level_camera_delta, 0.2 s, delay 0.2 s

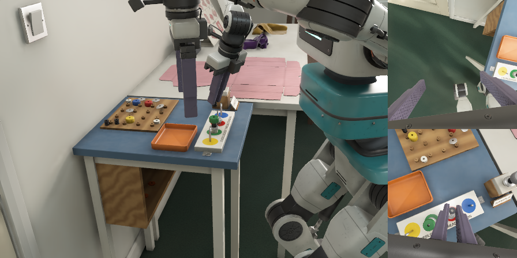R 45 462 1130, -25 94 25, 71 0 71, 15. L -27 303 753, 0 100 0, -12 0 99, 128. Base. Camera 561, -2 45 89, 100 4 0

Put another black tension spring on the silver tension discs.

R509509493500504500497 L500500500 B500500500
